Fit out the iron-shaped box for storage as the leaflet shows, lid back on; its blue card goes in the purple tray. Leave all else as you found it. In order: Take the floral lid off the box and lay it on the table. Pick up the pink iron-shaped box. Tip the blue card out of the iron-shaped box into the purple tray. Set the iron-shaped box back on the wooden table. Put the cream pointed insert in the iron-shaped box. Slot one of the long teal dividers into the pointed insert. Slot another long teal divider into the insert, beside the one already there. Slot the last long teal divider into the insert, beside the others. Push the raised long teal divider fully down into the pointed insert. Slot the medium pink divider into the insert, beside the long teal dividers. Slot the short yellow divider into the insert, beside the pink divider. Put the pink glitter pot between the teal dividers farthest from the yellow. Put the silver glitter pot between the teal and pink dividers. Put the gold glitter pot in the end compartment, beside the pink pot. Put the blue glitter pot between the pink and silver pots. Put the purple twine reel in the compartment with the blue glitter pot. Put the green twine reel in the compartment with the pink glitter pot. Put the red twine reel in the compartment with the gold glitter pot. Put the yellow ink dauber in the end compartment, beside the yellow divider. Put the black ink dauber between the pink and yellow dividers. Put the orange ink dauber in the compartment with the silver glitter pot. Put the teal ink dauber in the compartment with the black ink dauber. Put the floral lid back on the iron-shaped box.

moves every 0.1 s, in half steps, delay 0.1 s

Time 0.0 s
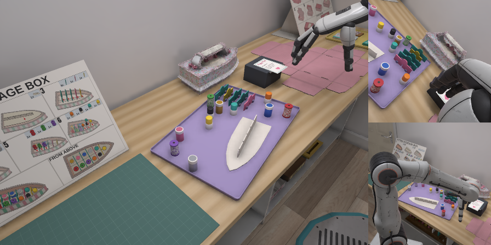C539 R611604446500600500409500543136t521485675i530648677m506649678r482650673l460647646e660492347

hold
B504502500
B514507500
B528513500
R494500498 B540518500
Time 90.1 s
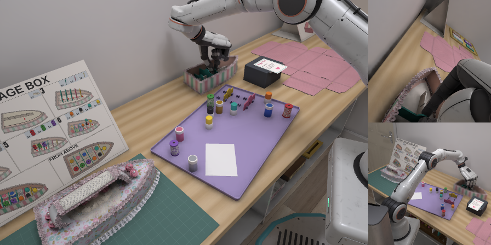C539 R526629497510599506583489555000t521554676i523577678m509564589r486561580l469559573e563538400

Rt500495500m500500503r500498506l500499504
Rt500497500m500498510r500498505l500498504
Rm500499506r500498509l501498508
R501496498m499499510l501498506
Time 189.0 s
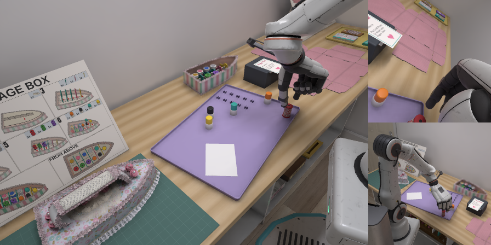C539 R583624425503600503583496555022t521536676i522597678m509562605r486557594l470556584e612492347

hold
hold
R500500500
R500502500
hold
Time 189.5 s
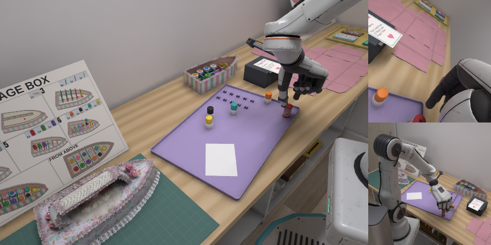C539 R583624425503600502583496555022t521536676i522597678m509562605r486557594l470556584e611492348

hold
R500510500
R501520498
R501526498
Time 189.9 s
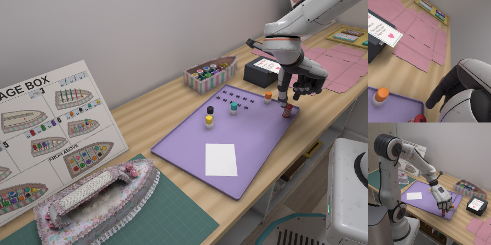C539 R583625425503600502583496555022t521536676i522597678m509562605r486557594l470556584e611492349

R501522498
R500512500
hold
hold
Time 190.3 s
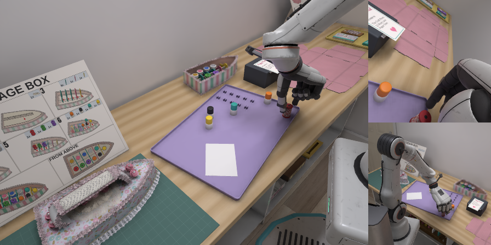C539 R583630425503600502583496555022t521536676i522597678m509562605r486557594l470556584e608492351

hold
Rt500505500i500495500
Rt500510500i500489500
Rt500502500i500497500m500500499
Rt500499500i500499500m499500500
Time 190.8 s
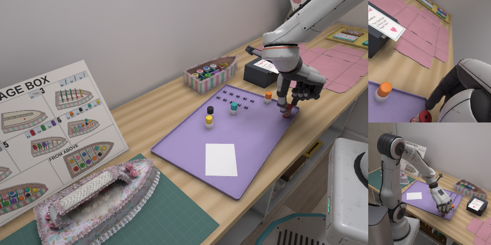C539 R583630425503600502583496555015t521541676i522593678m509562605r486557594l470556584e608492351

Rt500499500i500498500
Rt500505499i500493499m500500499r500500499l500500499
Rt500501500i499498500m500500501r499500500l500500501
Ri500499500m500500501
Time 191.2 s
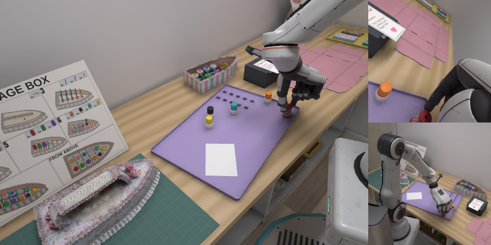C539 R583630425503600502583496555012t521542676i522589678m509562605r486557594l470556584e608492351

Rt501502500i501497499m500499500l501500500
Rt501507499i501492498m500500496r500501497l501500497
Rt501510498i501490497m500499495r500500496
Rm500500495r500500496l501500496
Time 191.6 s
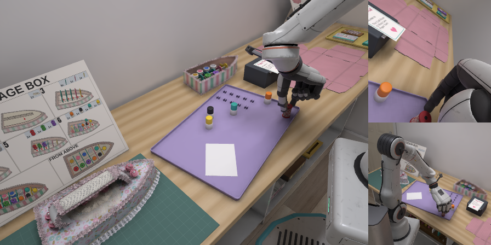C539 R583630425503600502583496555011t521542676i522587678m509562604r486557593l470556584e608492351

R499490502500498500500t501510498m500500495r500500496l501501496
R495472504m500500495r500500496
R481458514500492500500m500500496r500501496l501501497
R459456530498482499500m500500496r500501496l500501497
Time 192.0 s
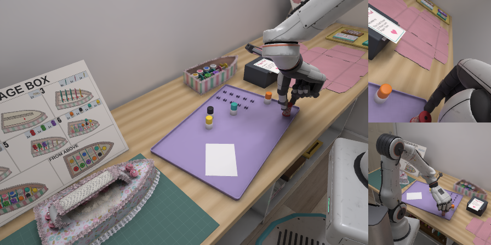C539 R583627426503600502583496556010t521543677i522586678m509562598r486557588l470557579e609492350

R438462548498474499500m500500496r500501496l500501497
R424472558500470500500
R416478563502468501500m500500496r500501496l500501497
R416482563502468501500
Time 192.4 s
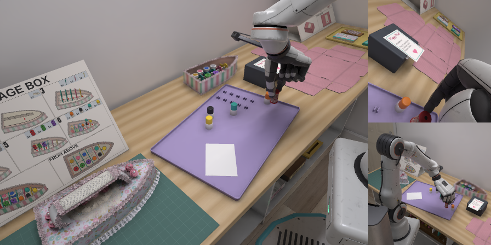C539 R570619435503600502572496570010t521543677i522586678m509562593r486558583l470558575e608492351

R415482564502466501500m500501497r500502498l500501498
R418484564502466501500
R418484564501466503500m500502499r499502499
R415484564502466504500
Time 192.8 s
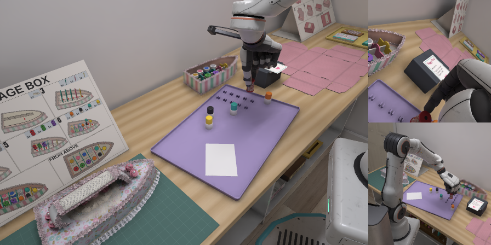C539 R552615449504600502552496585010t521543677i522586678m509563590r486559580l469559573e600495358

R415482564502466504500
R419482562502466504500
R418482564502466504500
R415486564503466502500
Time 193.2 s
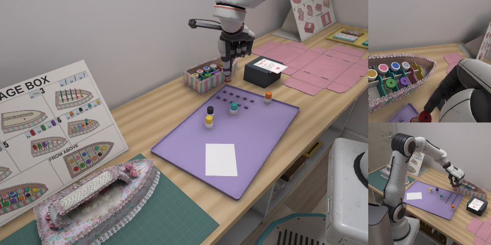C539 R533612463502600502529497596011t521543677i522586678m509564589r486560580l469559573e592498366

R420494560503466502500
R429504554502470504500
R446514543502478504500
R468524527502486504500
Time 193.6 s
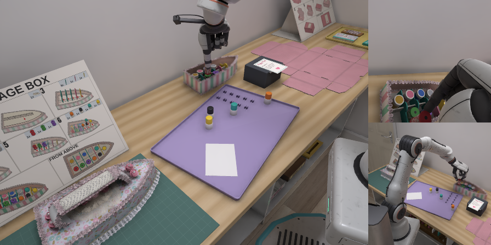C539 R515611476502600503505497600011t521543677i522586678m509564589r486560580l469559573e584504375

R487522513
R498510503
R501502498502500504500
R502498497
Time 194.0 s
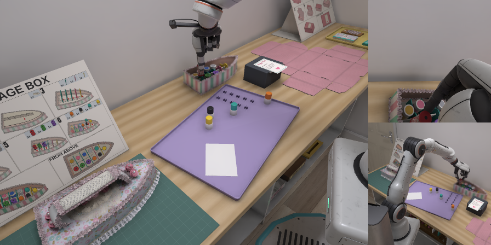C539 R511615480501600503498497600011t521543677i522586678m509564589r486560580l469559573e581507379

hold
R503500499
R503504499502500501500
R503512499
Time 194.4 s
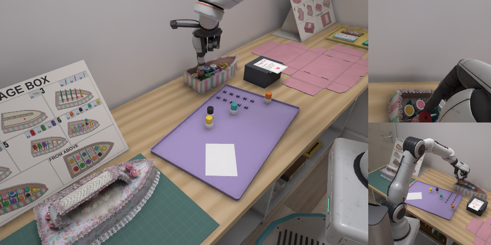C539 R511615480500600504498496600011t521543677i522586678m509564589r486560580l469559573e582507378

R501520498
R501530498
R501532498
R503530499
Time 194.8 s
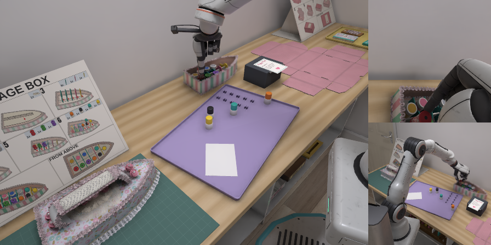C539 R511620480500600504498496600011t521543677i522586678m509564589r486560580l469559573e581508380

R503524499
R501516498
hold
hold
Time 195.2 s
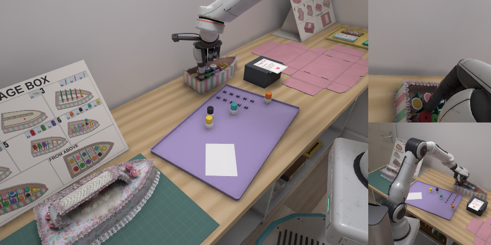C539 R511626480500600504498496600010t521544676i522587678m509564589r486560580l469559573e579510381

hold
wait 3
R502496497
hold
R501498498
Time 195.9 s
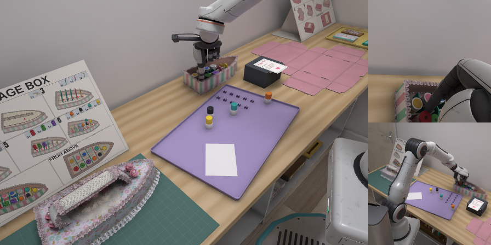C539 R511626480500600504498496600010t521544676i522587678m509564589r486560580l469559573e579509381

hold
Rt501507498i501494499r500501499
Rt500502500i500498500
Rt500499500i500501500r500499500
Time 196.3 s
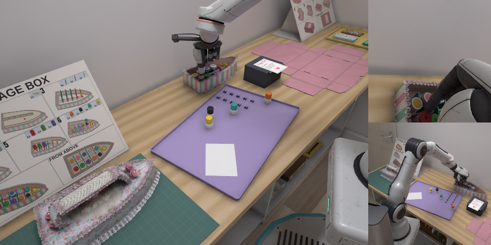C539 R511626480500600504498496600011t521544676i522587678m509564589r486560580l469559573e579510381

Rt500498500r500499500
Rt500498500i500501499
Rt501497500i500502500
hold
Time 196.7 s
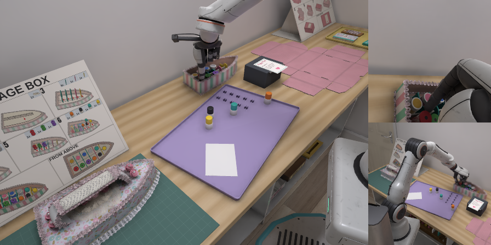C539 R511626480500600504498496600013t520542676i522589678m509564589r486560580l469559573e579510381

Rt501497500
R501496498
R501484498
R501472498t500497500
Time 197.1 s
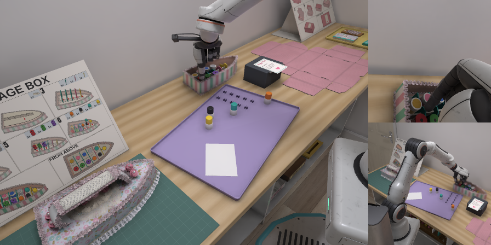C539 R511625480500600504498496600016t521540676i522590678m509564589r486560580l469559573e579509381

R501476498t500499500i499501499m500499502r500500502l500499502
Rt500501500i499502500m500501505r500497504l500500504
Rm500499507r500498508l500499505
Rm500496508r500499506l501499504
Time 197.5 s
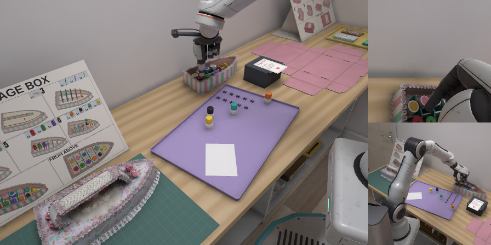C539 R511622480500600504498496600018t521539676i521592678m510564592r486558583l469559575e580508380

R502494497t500497500i500504500m499498509r500500504l502496505
R503480495m499500507r500500503l501497505
R501466487500502500500m499502505r500500503l501498504
R502464461500512500500m500500503r500500503
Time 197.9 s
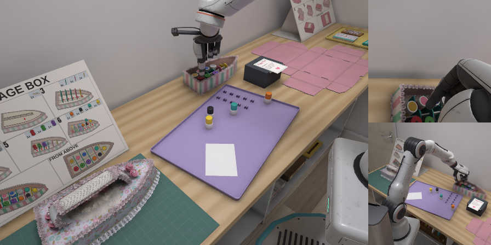C539 R511620480500600505498495600021t521537676i521597678m509562602r486557589l470555582e581508379

R504474431500520500500m500500503r500500503l500500502
R506490411500524500500r500500503
R506502399498528499500
R505512396497530498500
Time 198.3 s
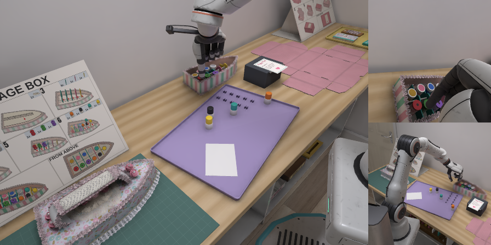C539 R512615464499600505514495599021t521537676i521597678m509561605r486557593l469555584e583503371

R505514396497530498500
R507514397497528498500
R505514396497530498500
R505514396497530498500
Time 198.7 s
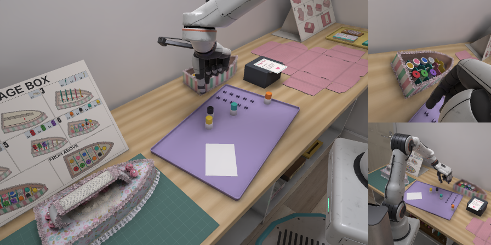C539 R513618442500600505535495593021t521537676i521597678m509562605r486557594l469555584e582501363

R506514399497528498500
R508514407496526500500
R506516418496524500500
R503518440497518498500
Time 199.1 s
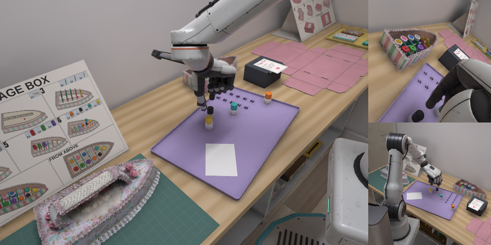C539 R514621421501600505554495584021t521536676i521597678m509562605r486557594l469555584e580501357

R502520463497510498500
R503514485
hold
R503498499
